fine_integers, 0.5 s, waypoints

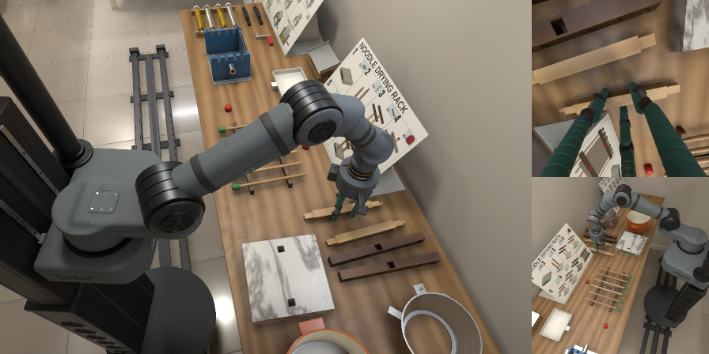R 617 188 24, -1 0 -100, -71 -70 1, 47. Base. Camera 384 -323 900, 1 58 -82, 100 4 3
61651,18837,2377,28939,-12157,-124,4657,0,0,0

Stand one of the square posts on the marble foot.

61651,18837,1577,28973,-12156,-70,656,-6,-5,2
